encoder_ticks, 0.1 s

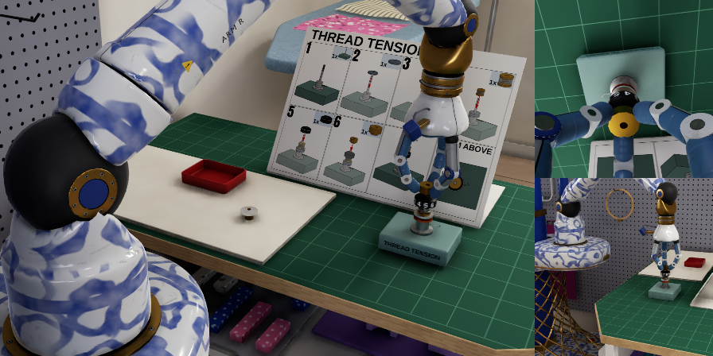R joints 20 46 -2 73 1 61 -76, 590 -207 112, 0 0 -100, 59 81 0, 21, tips 0 -19 146, 16 8 147, -16 9 146. Torso joints 444. Base. Camera -348 -438 551, 80 43 -42, 49 -87 2
2279,2576,2029,2877,2064,2738,1185,21,0,-19,146,16,8,147,-16,9,146,444,0,0,2048

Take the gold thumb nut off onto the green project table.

2324,2576,2105,2876,2001,2742,899,6,0,-13,144,7,3,142,-8,6,143,444,0,0,2048
